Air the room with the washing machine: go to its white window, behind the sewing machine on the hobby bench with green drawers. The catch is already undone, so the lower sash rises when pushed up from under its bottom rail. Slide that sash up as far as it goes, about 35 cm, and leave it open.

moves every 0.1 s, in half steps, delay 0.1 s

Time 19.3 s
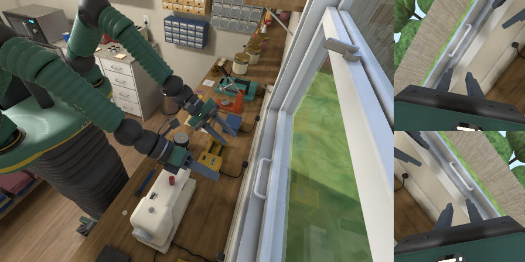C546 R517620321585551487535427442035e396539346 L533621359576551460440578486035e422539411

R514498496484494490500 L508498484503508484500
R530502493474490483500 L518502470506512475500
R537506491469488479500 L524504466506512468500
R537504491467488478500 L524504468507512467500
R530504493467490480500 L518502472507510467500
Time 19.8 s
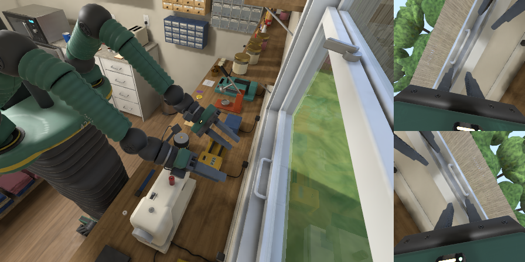C546 R523621320591538485529413459032e401545348 L537622353581538455454589494032e424545404

R523500495467492480500 L512500477507508467500
R516500497467492480500 L506498481507508467500
R511500498467494478500 L505498485507506467500
R511500499469496479500e528554511 L504500489505504468500
R509502499475498481500e523548499 L503502492501502471500
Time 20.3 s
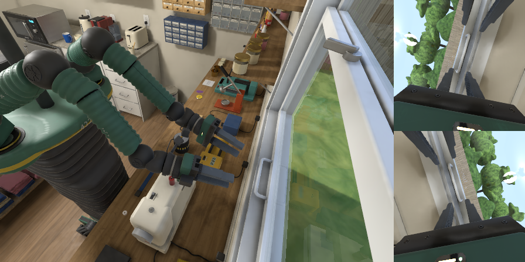C546 R529623319597517484515402489032e409557354 L541623348586517451482598503032e425556394

R505502497485498482500 L502500494498502476500
R501502498494500485500 L499498497495500484500
R496498501499500491500
hold
L495496503
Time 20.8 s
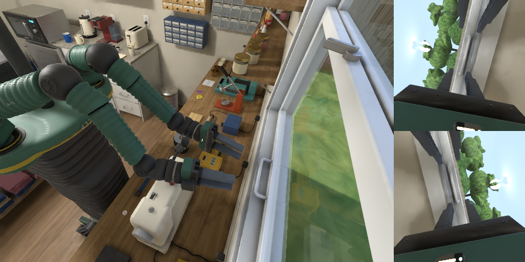C546 R531624318599503484503400499032e413565354 L541624346587503450497600501032e427565389

hold
hold
hold
hold
R496496499 L496494501
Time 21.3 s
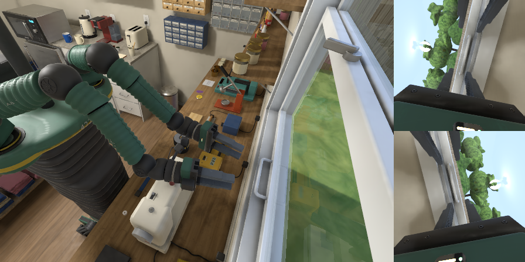C546 R530624318599503484503400499032e413565354 L541624346587503450497600501032e427565389

hold
R496494501
hold
hold
R515500501 L515500494
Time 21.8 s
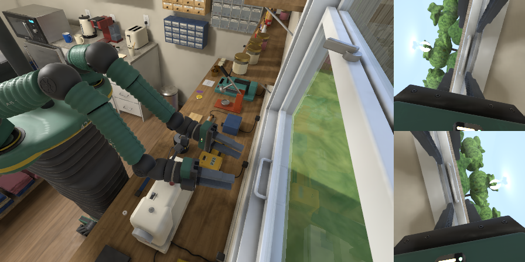C546 R530623318599503484503400499032e413565354 L541623346587503450497600501032e427565389

R532502500 L529502489
R543504498 L539504486
R544502496 L537502483
R539500496 L535500482
R533498496 L529498482
